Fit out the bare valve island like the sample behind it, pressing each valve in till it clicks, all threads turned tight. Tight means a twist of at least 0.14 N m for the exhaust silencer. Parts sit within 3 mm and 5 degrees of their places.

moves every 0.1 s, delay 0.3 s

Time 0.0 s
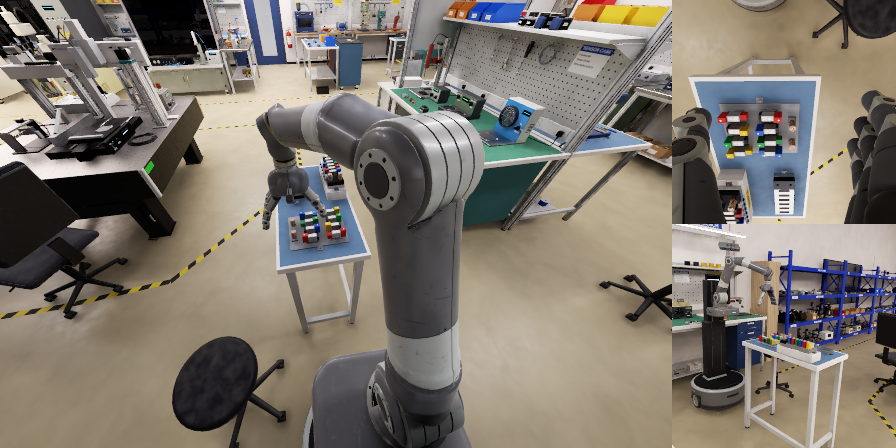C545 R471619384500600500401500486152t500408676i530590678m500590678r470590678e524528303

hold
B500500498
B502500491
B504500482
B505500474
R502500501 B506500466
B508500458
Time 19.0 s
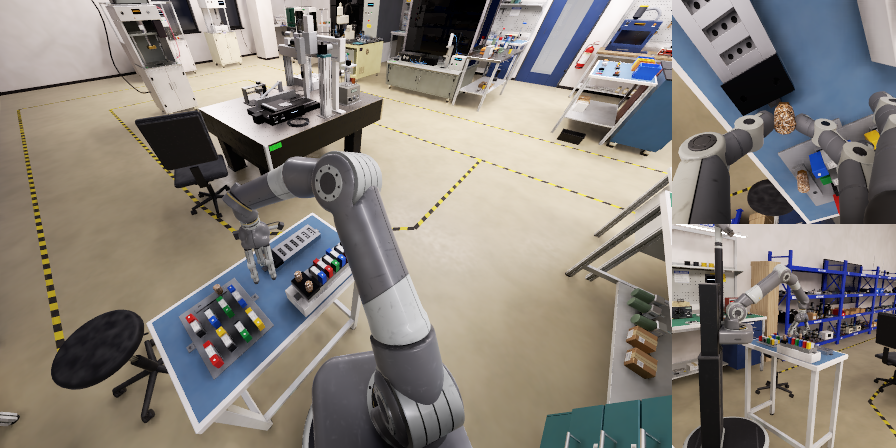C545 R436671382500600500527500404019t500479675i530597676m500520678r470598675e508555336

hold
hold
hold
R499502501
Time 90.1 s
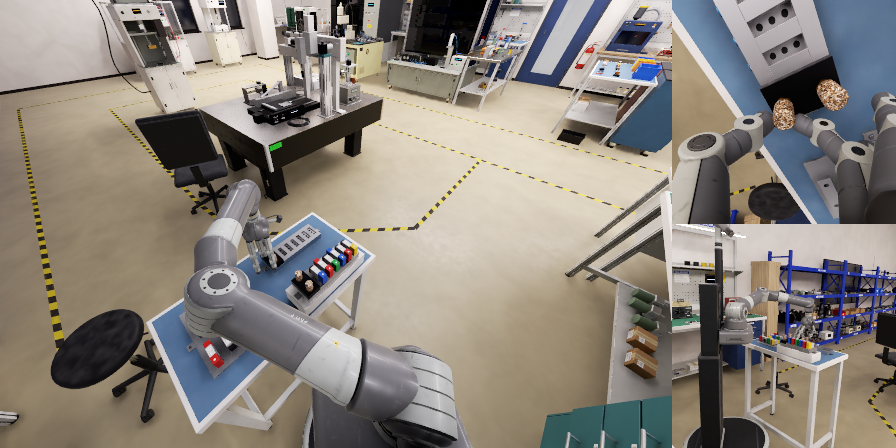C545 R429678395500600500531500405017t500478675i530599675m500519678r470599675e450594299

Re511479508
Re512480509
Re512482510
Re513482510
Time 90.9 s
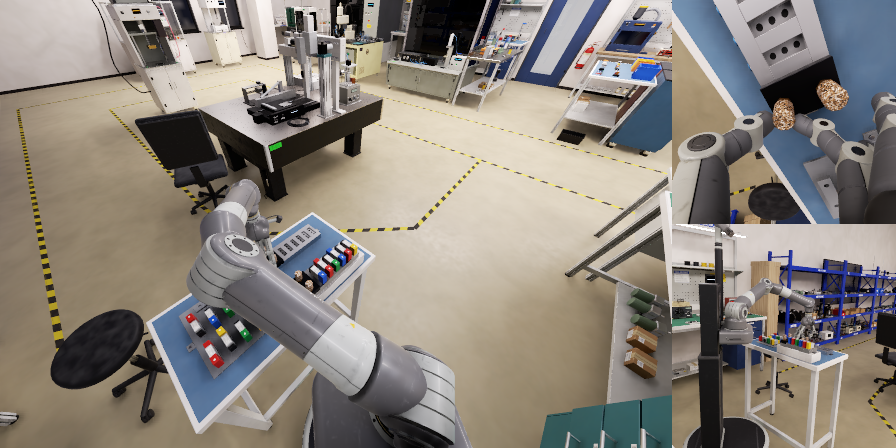C545 R429678395499600500531500405017t500478675i530599675m500518678r470599675e458578306

R504498501t500497500m500503500
R502490497t500496500i500502499m500505500r500502499
R499482489t500486500i500513492m500514500r500513492
R495482471501498500500t500476499i500515491m500521500r500519488
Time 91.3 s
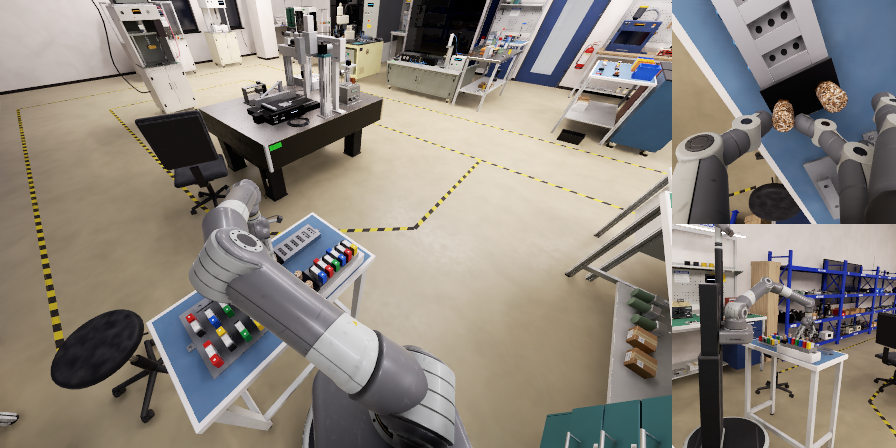C545 R430678395500600500531500405022t500475676i530599675m500521678r470599675e459576307

R492485453502495500500t500473499i500514491m500525500r500518487
R490490441503490501500t500482500i500511491r500511491
R489495435503487501500t500491500r500505496
R490498434503486501500i500505496r500508493
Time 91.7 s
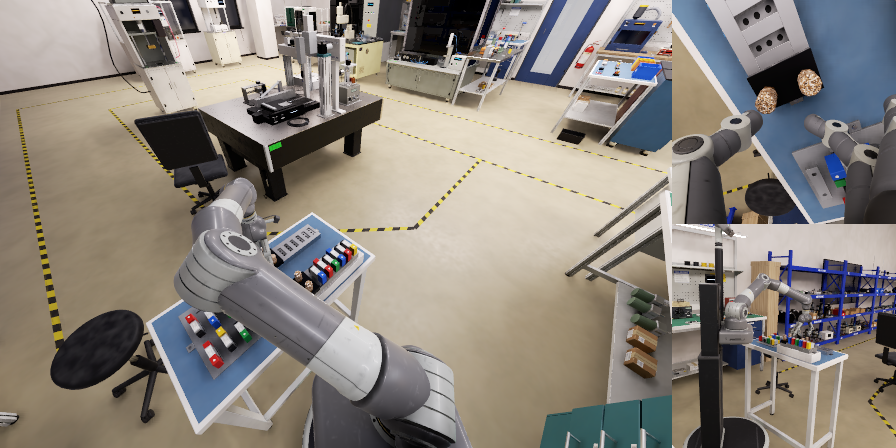C545 R429672386499600501533501406053t500460676i530611668m500536678r470613667e460570300

R489499434504486502500r500510492
R489500434504486502500r500505496
R490500435503487502500i500505496r500504496
R490501437502487502500i500505495e523481466
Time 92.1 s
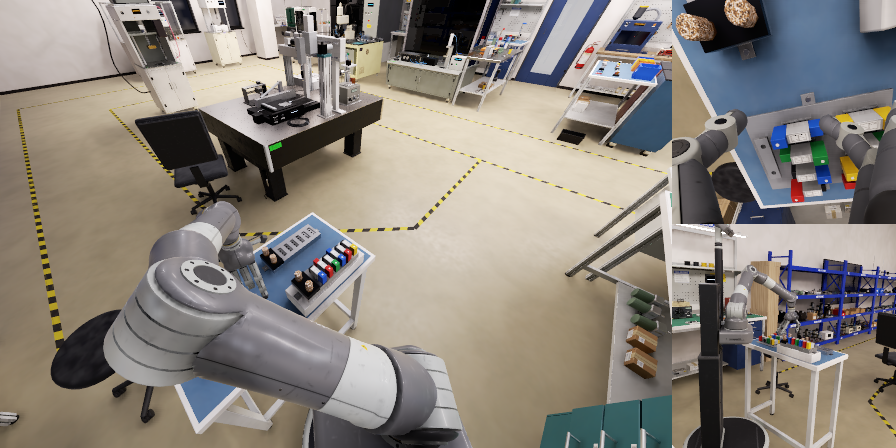C545 R424669358496600506551508414079t500447676i530616664m500550678r470620661e463556277

R490502439502488501500r500501499e523482473
R491503447501492501500i500504496
R493506458
R495510472500499500500
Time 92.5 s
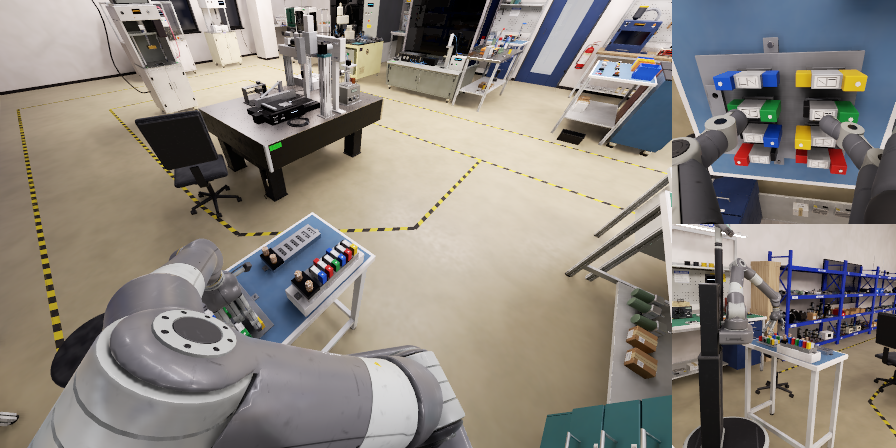C545 R419670329490599510567514427080t500447676i530621660m500550678r470624657e472546258

R497510484
R499506494
R500502499
Ri500505496
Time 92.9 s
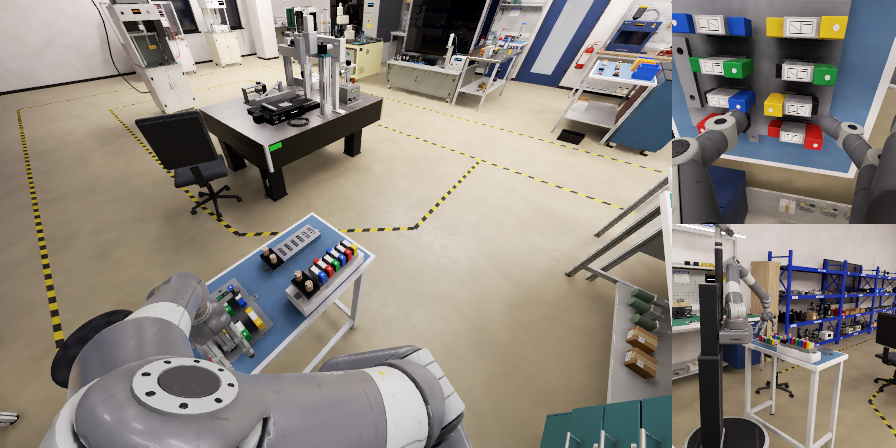C545 R416673313489599511571516431080t500447676i530621660m500550678r470625657e477543249

hold
R500501500
R501506500i500501499
R501512500500499500500
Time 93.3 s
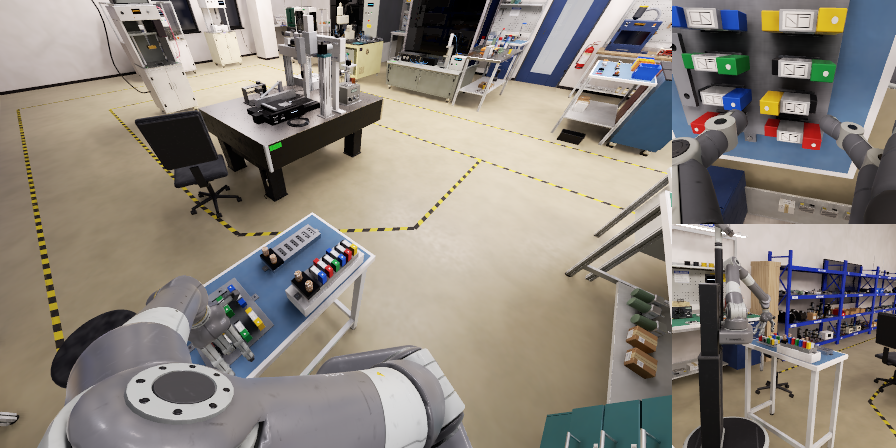C545 R416674312489599511571516431080t500447676i530623659m500550678r470625657e476544248

R500518500
R500522500
R501520500
R501515500
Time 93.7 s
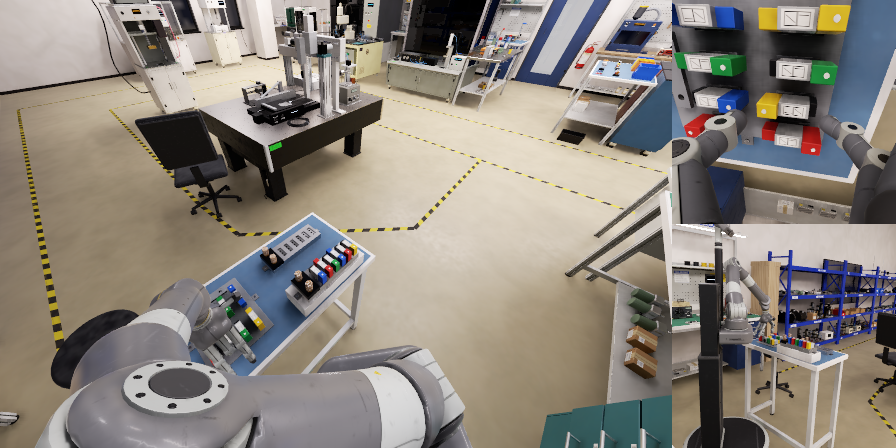C545 R415678312489599511571516431080t500447676i530625657m500550678r470625657e475545249

R501507500
hold
hold
hold
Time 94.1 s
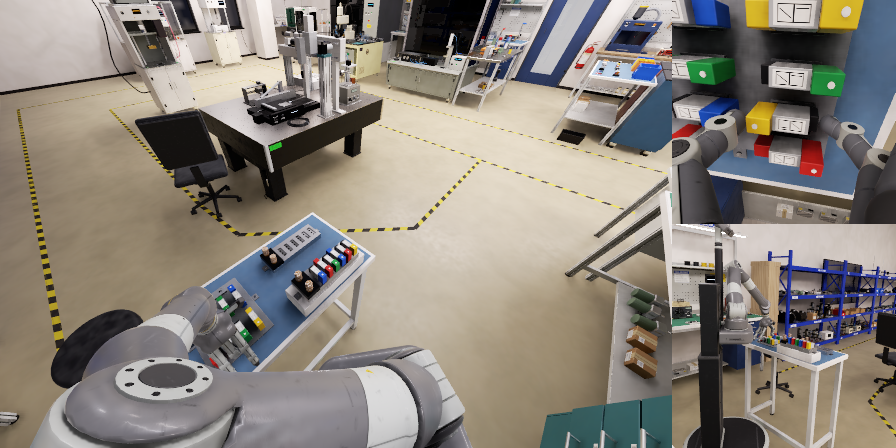C545 R416686312489599511571515431080t500447676i530625657m500550678r470625657e470549250

R500500500t500505500m500495500
R500501500
Rt500505500m500495500
R500501500t500501500m500499500
Rt500517498i500497503m500474495r500496503
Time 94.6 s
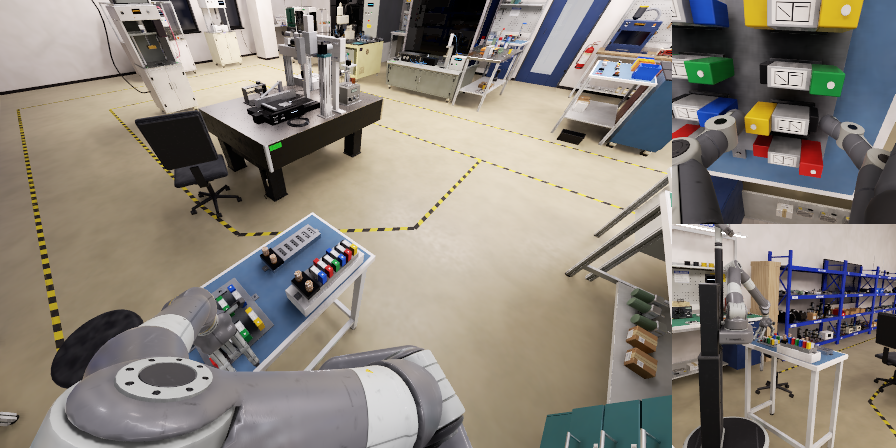C545 R416686312489599511571516432079t500447676i530625657m500550678r470625657e470549250

R500498500t500533492i500493506m500450484r500493506
R500489501t500545485i500493506m500436471r500493506
R500478501t500544486i500492506r500492506
R501464502t500545485i500492506m500435470r500492506
R503454509500497500500i500492506r500492506
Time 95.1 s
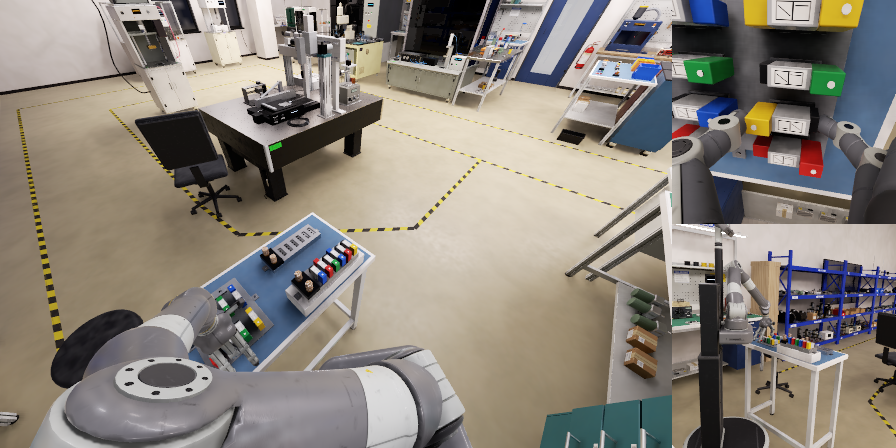C545 R416685312489599511571515432070t500452675i530621660m500545678r470620661e470549250

R509458528500486500500i500492505r500492505
R515469547500476500500i500492505r500492505
R515482551499470500500i500492505r500492505
R513492545499467500500i500492505r500492505
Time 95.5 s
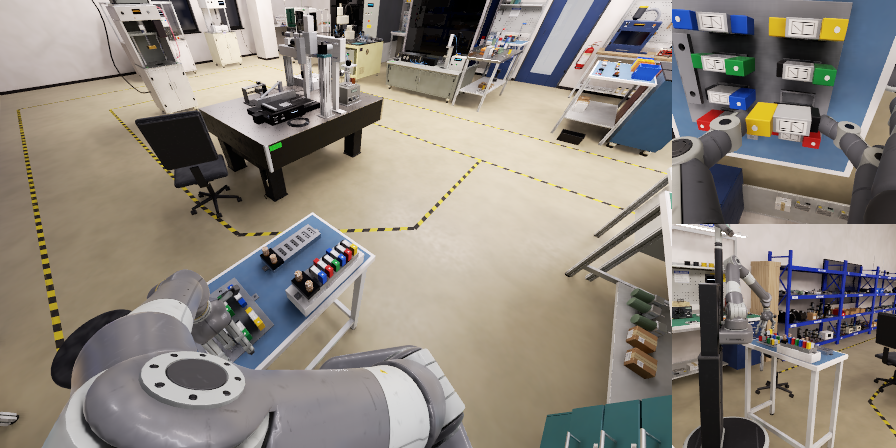C545 R417669315488599510575516436069t500453675i530612667m500546677r470611667e478542250

R513496542500466500500i500493504r500492504
R513498543501466500500
R513499543500467500500
R514500543500466500500t500544486i500498501r500497501
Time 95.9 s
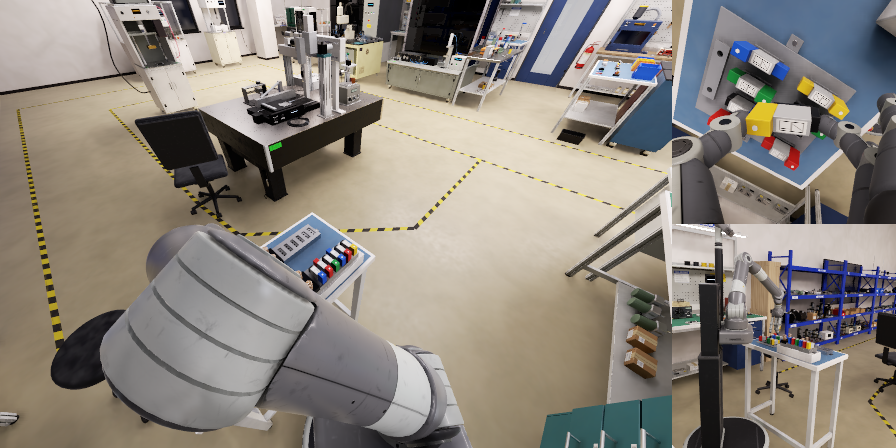C545 R423662336485599503596515477069t500453675i530602673m500546677r470602673e484536269

R514500544500464501500
R516499546500463501500
R518499547500461500500
R519500547500460500500
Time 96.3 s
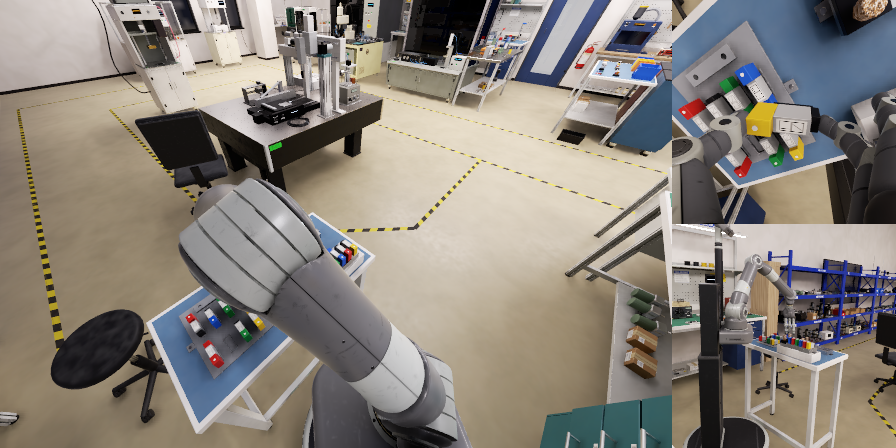C545 R429662355486599495594515529069t500453675i530599675m500546677r470596676e484538287

R522500548500459501500
R524500548500458501500
R527500548500457500500
R528500547500456500500
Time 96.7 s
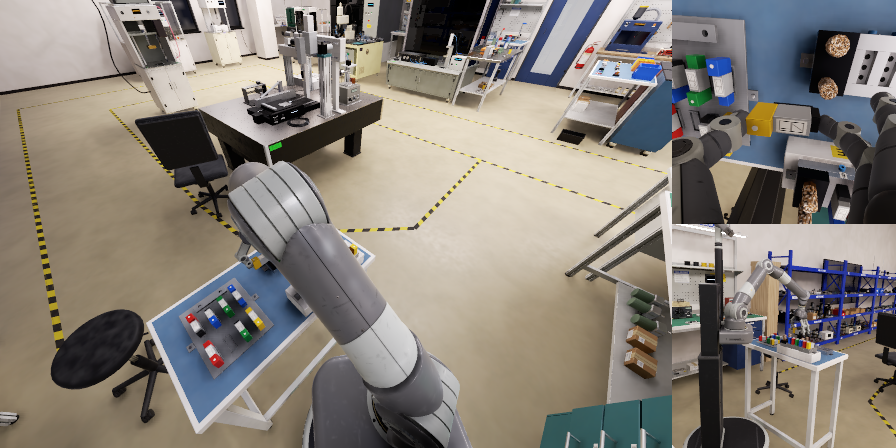C545 R437662376491599487561515578069t500453675i530598675m500546677r470595676e486545306

R530500547500456501500
R532500546501456501500
R534501545501456500500
R534503545501459500500
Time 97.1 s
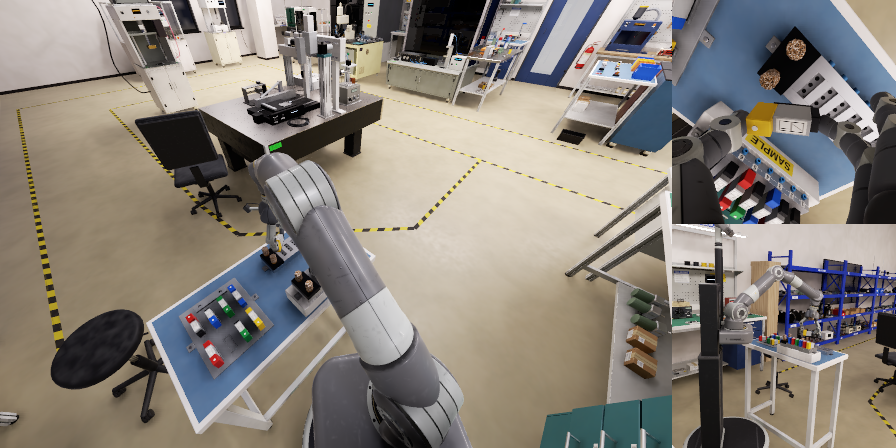C545 R450662397500599484498516599069t500453675i530598675m500546677r470595676e490555324

R535509547500468500500
R534516545500479500500
R526525533501489500500
R516530520
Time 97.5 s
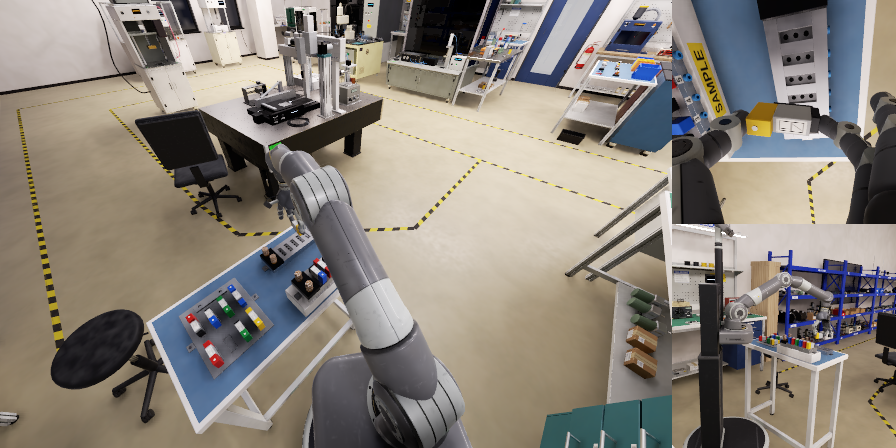C545 R465663418509599487439515578069t500453675i530598675m500546677r470595676e496565338

R506527509
R501520502
R500510500
hold
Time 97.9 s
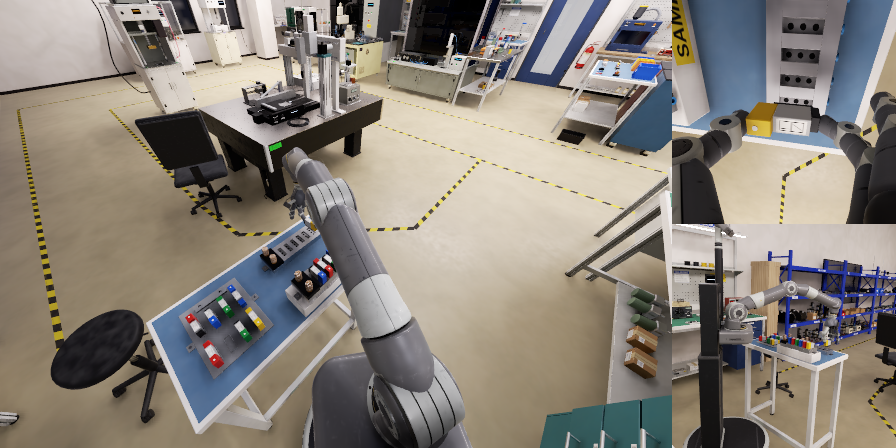C545 R475673430511599489429516568069t500453675i530598675m500546677r470595676e501579348

R499499500
hold
hold
hold
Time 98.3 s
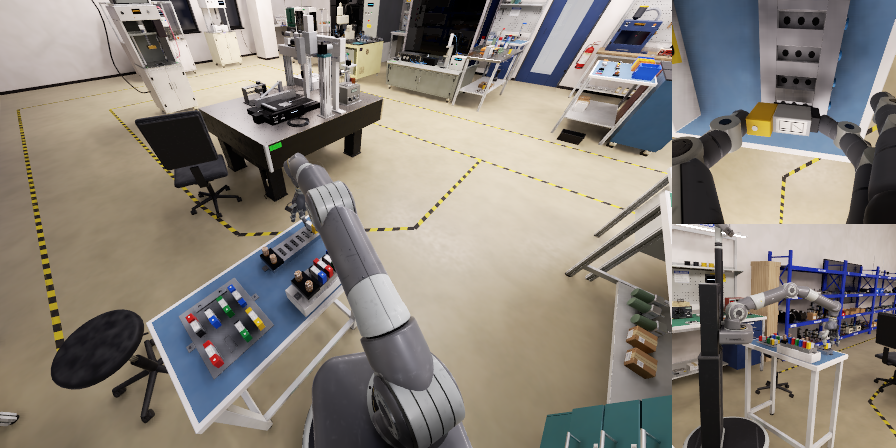C545 R476678431511599489429515569069t500453675i530598675m500546677r470595676e501581350

R501501500
R501503500501500501500
R501506500
R501507500
R500509500
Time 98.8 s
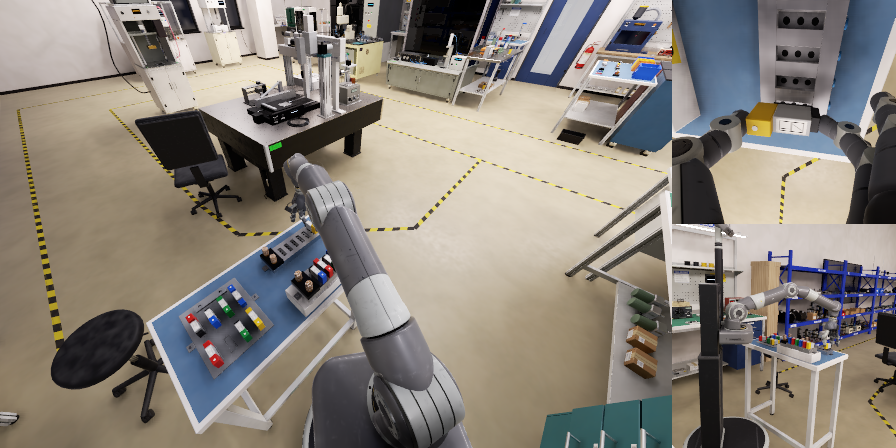C545 R476679431511599490429515569069t500453675i530598675m500546677r470595676e501581349

R500509500
R500510499
R500512499
R500515499
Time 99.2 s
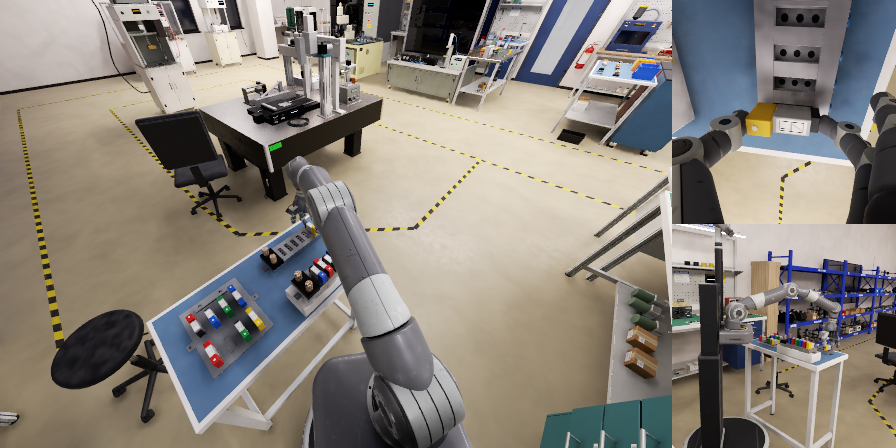C545 R476681431510599490429514569069t500453675i530598675m500546677r470595676e501582350

R500513499
R500505499
R500497499
R500496499
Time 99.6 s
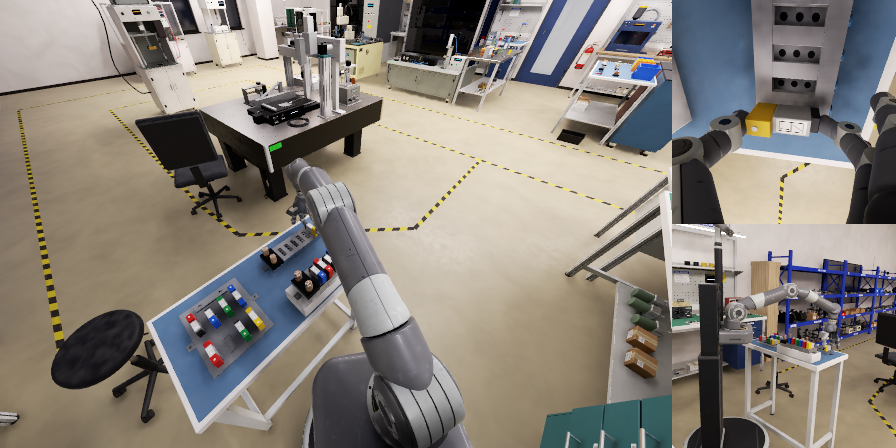C545 R475683432510599491429513569069t500453675i530598675m500546677r470595676e501582351

hold
hold
Rt500523496m500463491
R500498499t500501500m500499500
Rt500498500m500501500
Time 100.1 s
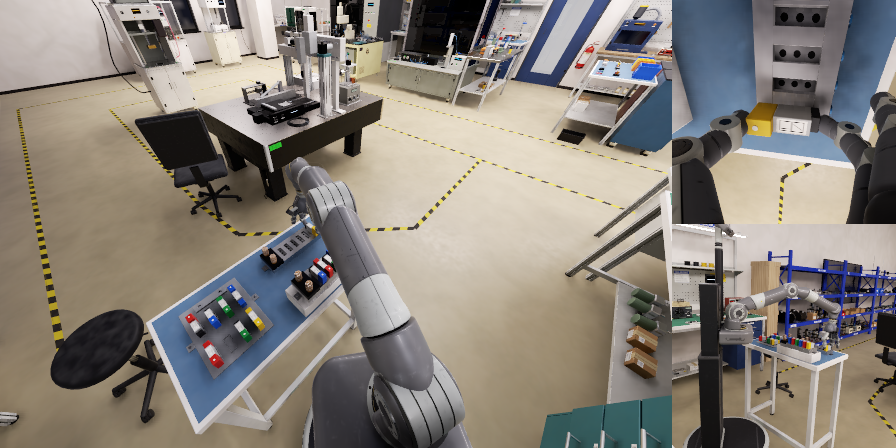C545 R476682431510599490429514569069t500453675i530598675m500546678r470595676e501582350

R500499500t500497500m500502500
Rt500497500m500502500
R500498500t500492500i500508496m500506500r500508496
R500490499t500488500i500515491m500510500r500519490
R499481498t500491500i500519487m500507500r500520488e496491494
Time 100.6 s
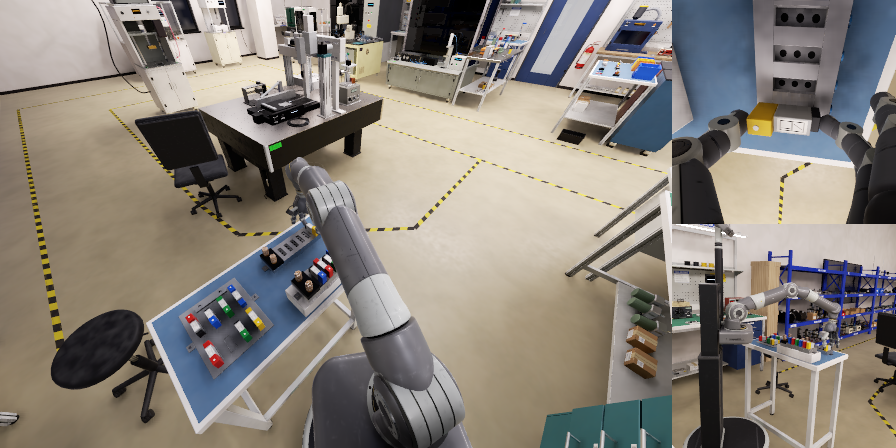C545 R476682431510599491429514569075t500451675i530598675m500549678r470595676e501582350

R492472490i500516488r500516489e494482488
R483468479500498500500i500512490r500511492
R473472467500488500500t500500501i500508493r500509492
R466482458500477500500i500505496r500507495
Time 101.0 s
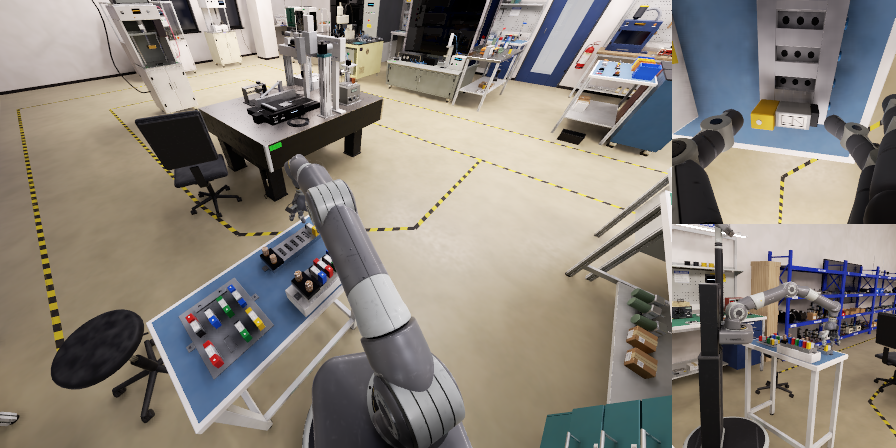C545 R475678431510599491429514569092t500442675i530611668m500557678r470611668e500579348

R465492458501469500500
R467496460500463501500
R470498461500460501500
R470500461500460502500
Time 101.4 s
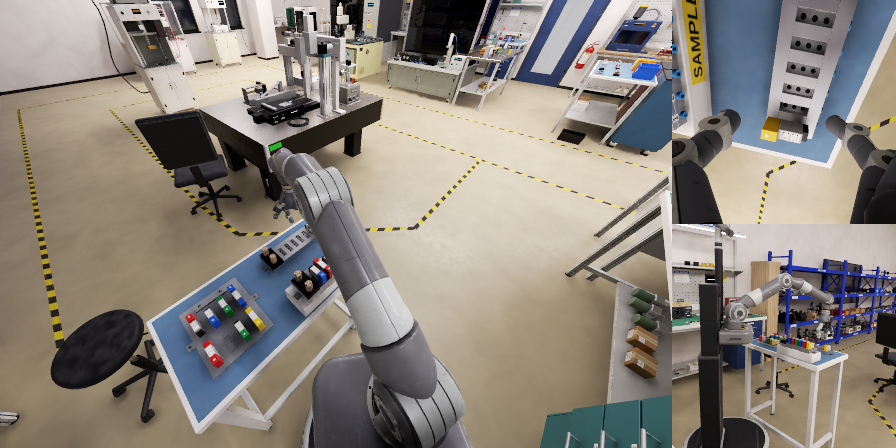C545 R464666417511599493417513555094t500440676i530623658m500557678r470622659e497565338

R469500461499460502500
R469500462499460502500
R470500463499461502500
R469499462499461501500
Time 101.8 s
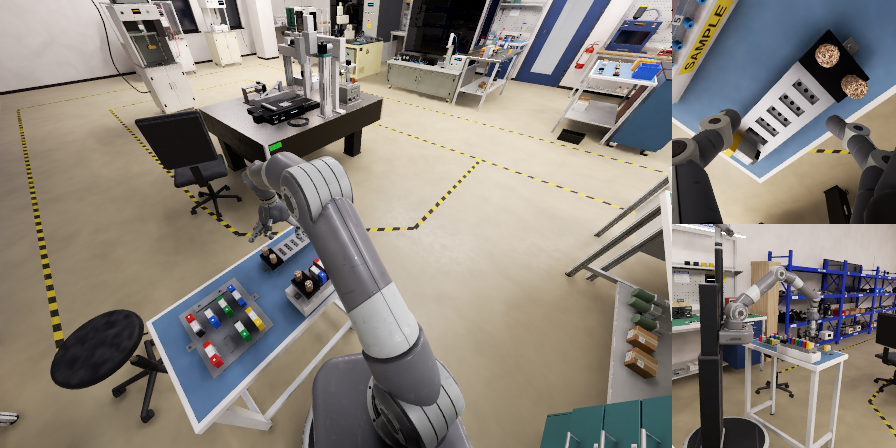C545 R450665400511599501401511498094t500440676i530624657m500557678r470624657e495553328

R469499462499460501500
R469500462498461501500
R470500462498461501500
R470500463498460501500
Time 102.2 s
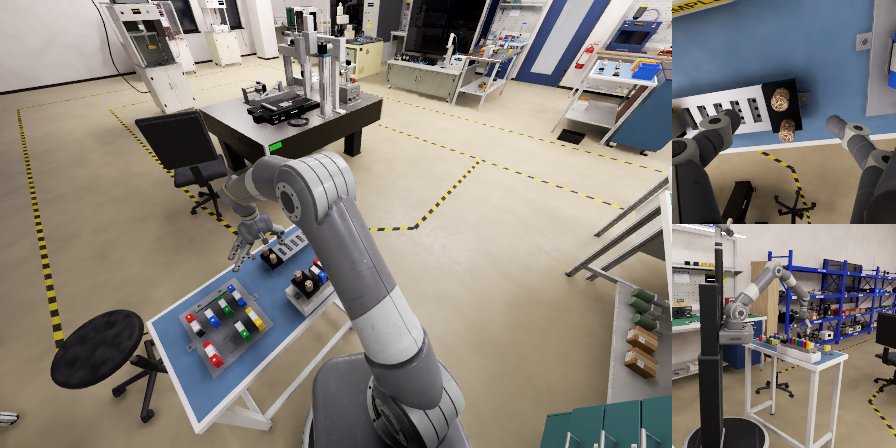C545 R436665383506600505421508440094t500440676i530624657m500557678r470624657e495548321

R470500463498460501500
R469500463498461501500
R469500463498461500500
R469500462498461500500
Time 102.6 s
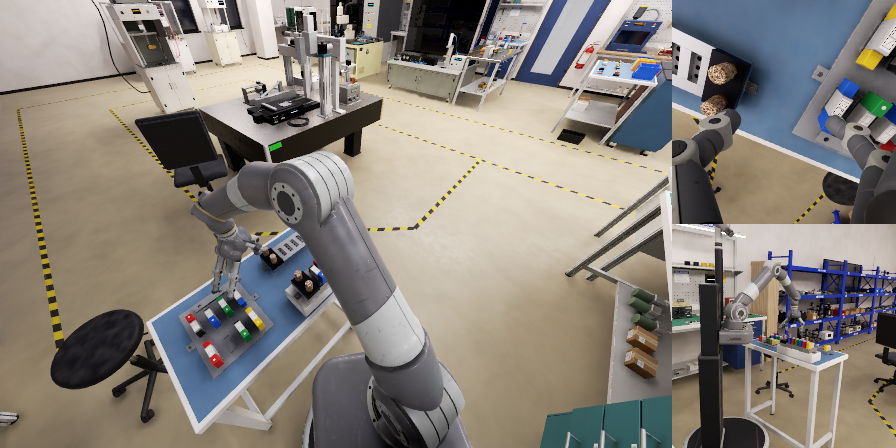C545 R422665366502600505471506404094t500440676i530624657m500557678r470624657e495547319

R468500461498460500500
R467502460498462499500
R465504458498471499500e476513492
R465508457499481500500
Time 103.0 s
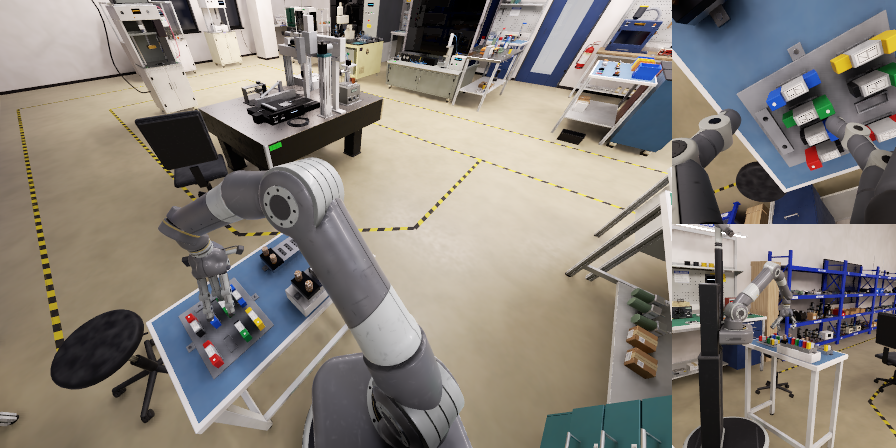C545 R408665349499600503532503405094t500440676i530624657m500557678r470624657e491549318

R471512464500490500500
R479516473
R488518486
R495517494
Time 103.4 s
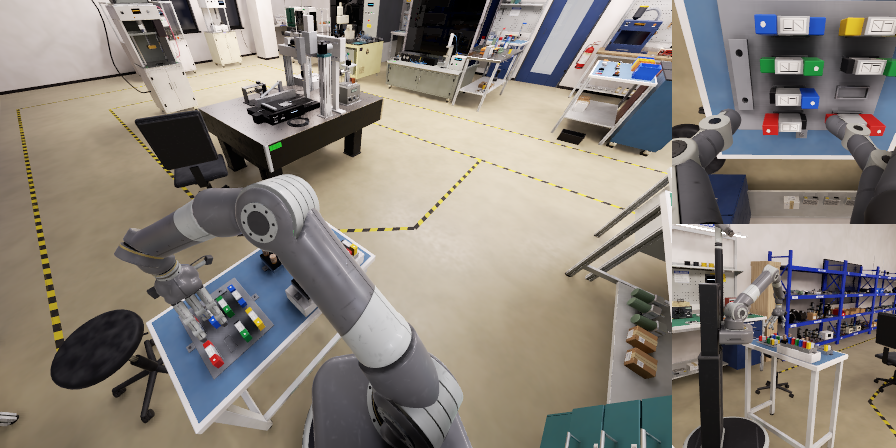C545 R392667330500600500571500430094t500440676i530624657m500557678r470624657e481555316

R499510499
hold
hold
hold
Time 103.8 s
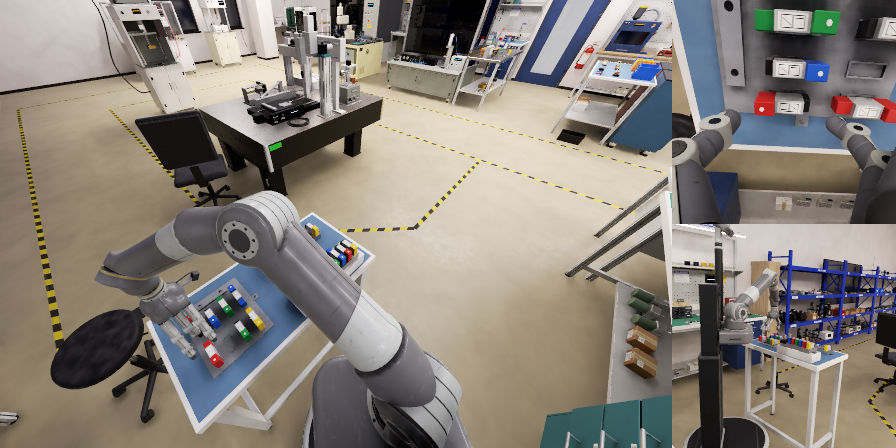C545 R386675323500600500573500432094t500440676i530624657m500557678r470624657e474561314

hold
R501505500
R501512500499501500500
R500519501
R500522501500501501500
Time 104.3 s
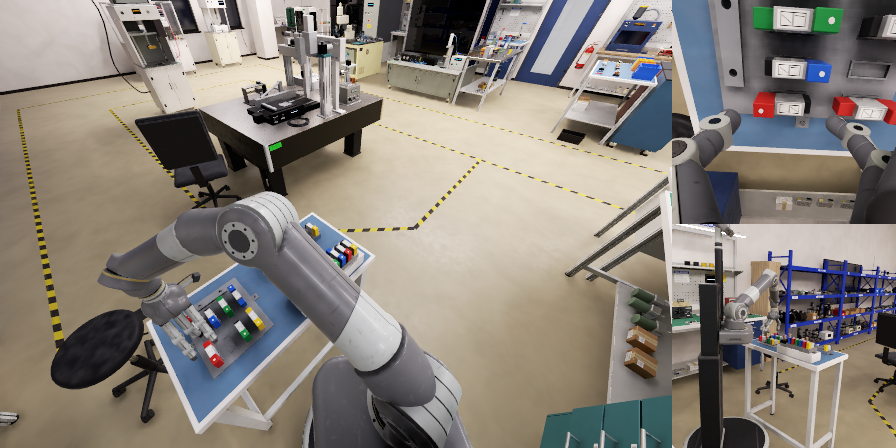C545 R386676323500600500573500432094t500440676i530624657m500557678r470624657e473561314

R500520500
R501514500
R501508500
hold
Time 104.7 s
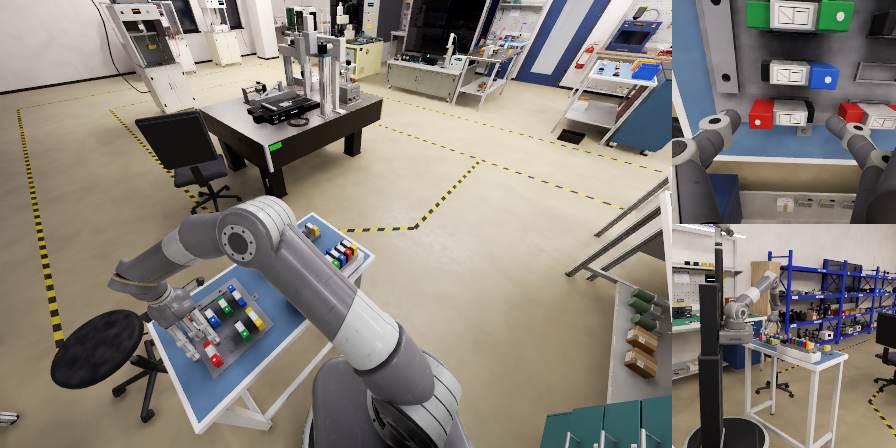C545 R386683323500600500572500431094t500440676i530624657m500557678r470624657e472565315

hold
hold
hold
R500500500t500504500m500496500
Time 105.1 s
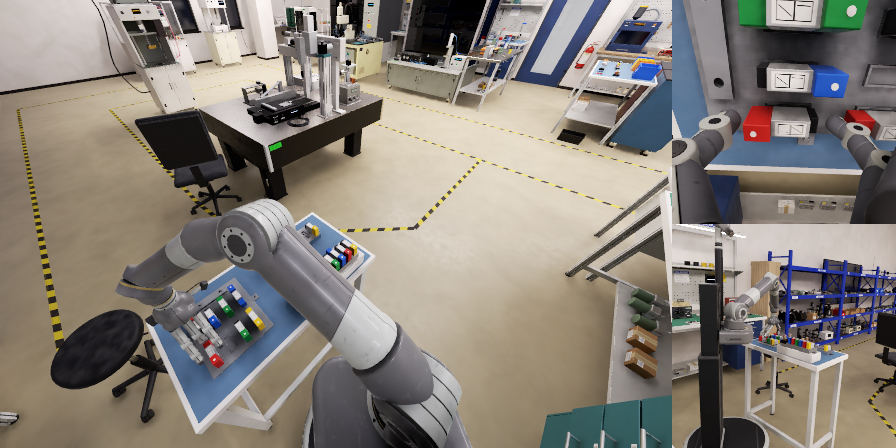C545 R386687323499600500572500431094t500440676i530624657m500557678r470624657e471567316

R500501500m500495500
Rm500495500
R500501500t500503500m500495500
R500501500m500495500
R500501500m500495500
Rt500504500m500495500
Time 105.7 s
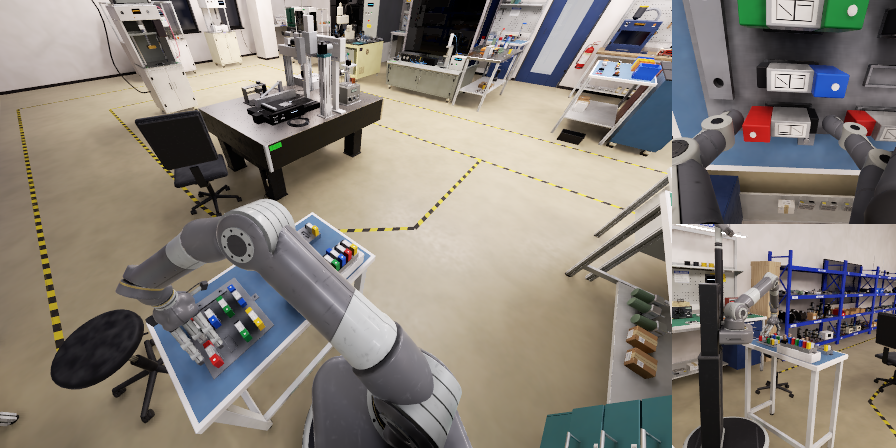C545 R386688323499600500572500431086t500443676i530624657m500553678r470624657e471567316

R500498500t500504500m500495500
R500489500t500504500m500495500
R501478501t500504500m500495500
R504465504t500504500m500499500
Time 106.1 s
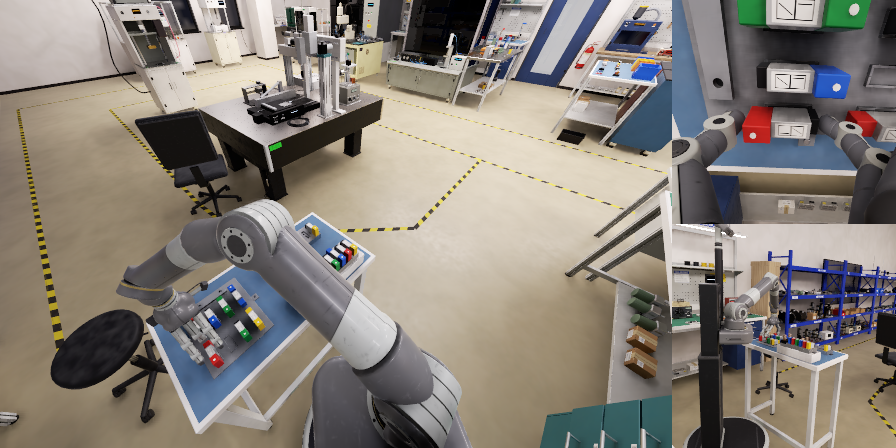C545 R386688323499600500572500431078t500446676i530624657m500547678r470624657e470567316

R509457510500504499500t500516498i500497502m500476495r500497503
R521462524500515499500t500533492i500493506m500453483r500493506
R531473537500526500500t500546484i500492506m500438468r500493506
R536485544499535500500t500500501i500503497m500508504r500503498
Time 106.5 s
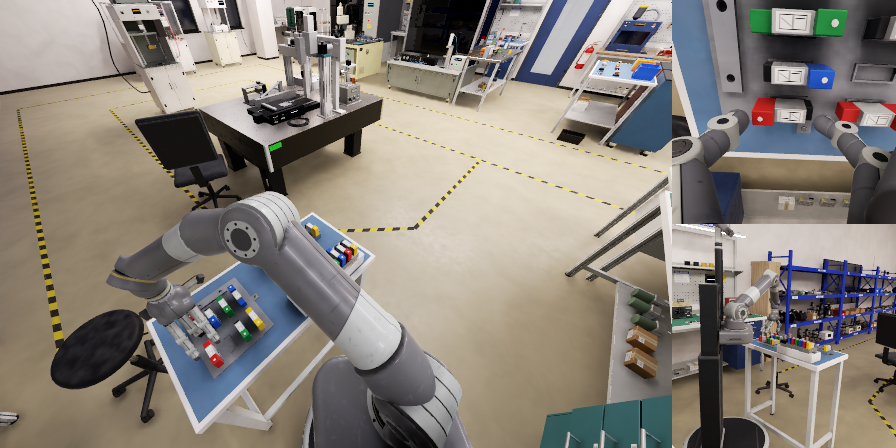C545 R387676324499600500571501430070t500450676i530624657m500543678r470624657e474562315

R535493543499541500500t500494505i500506495m500521514
R533498541500543499500t500493506m500519515
R534499542500543499500m500505505
R535500542500543500500t500495503m500497501
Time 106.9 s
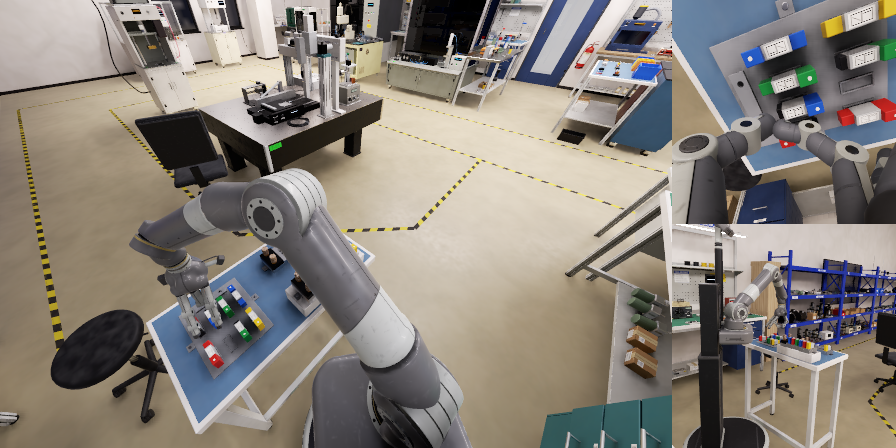C545 R401666340499600500534500406006t500476671i530620661m500506668r470621660e485552316

R535500542500544500500t500461500m500496500
R534500542500544499500t500471499m500495500
R533500541500543499500t500486498m500495500
R534500542500543500500t500503498m500495500
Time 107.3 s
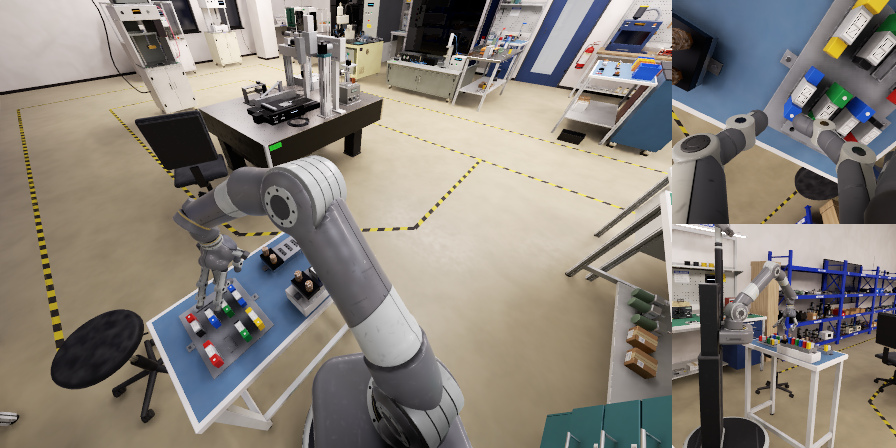C545 R416665359499600500467500405027t500469677i530625657m500519678r470625657e492548318

R534499542501543500500t500504499m500495500
R534500541501543500500t500505500m500495500
R534500541500543500500t500505500m500495500e502505507
R534500542500543500500t500505500m500495500
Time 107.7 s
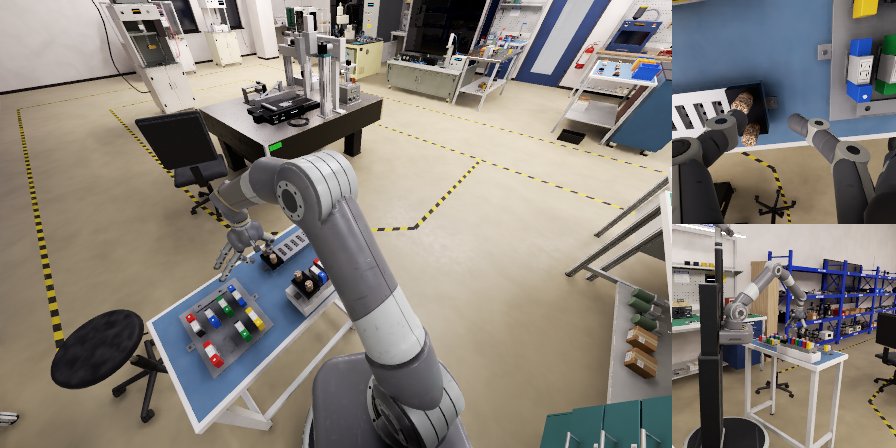C545 R431665378500600500415500447041t500449676i530625657m500513678r470625657e496548321

R534500541500543499500t500505500
R534501542500542499500t500505500m500498500
R535502543501541500500t500505500
R537507544501533500500t500505500
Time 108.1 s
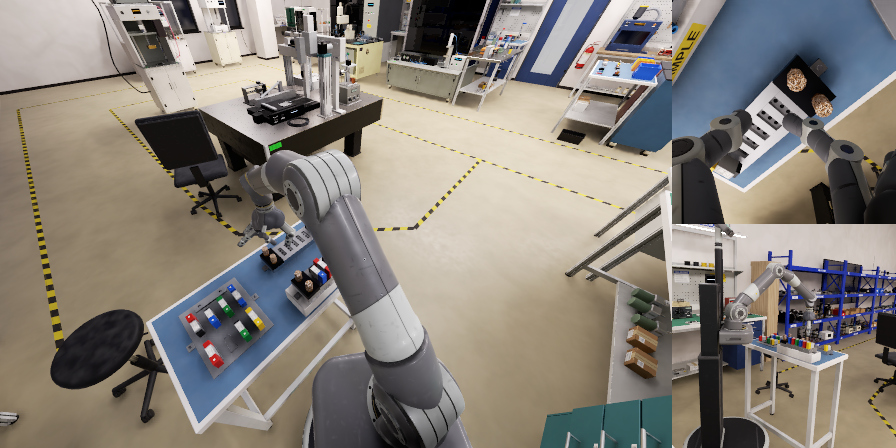C545 R446665396500600500401500513031t500453676i530625657m500508678r470625657e498549325

R536513543500523500500t500505500
R529521535500512500500t500505500
R520527525t500505500
R509525511t500505500
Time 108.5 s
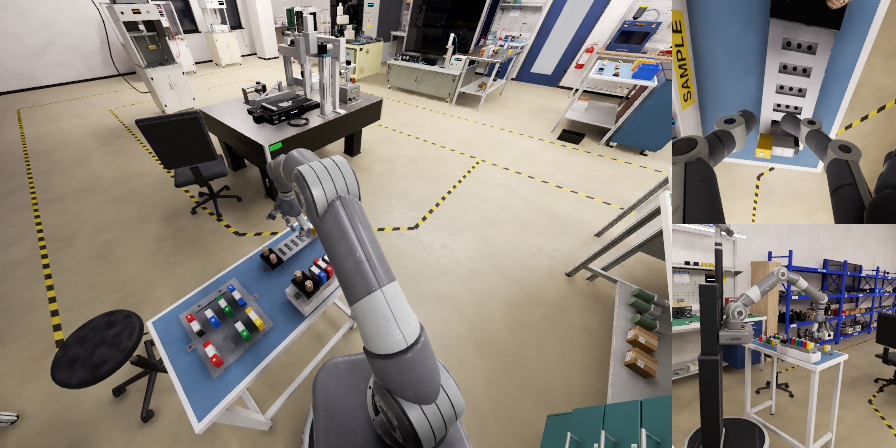C545 R462667416501600500423501564025t500458676i530625657m500507678r470625657e499556333

R502520503t500505500
R499511500t500505500
Rt500505500
Rt500505500
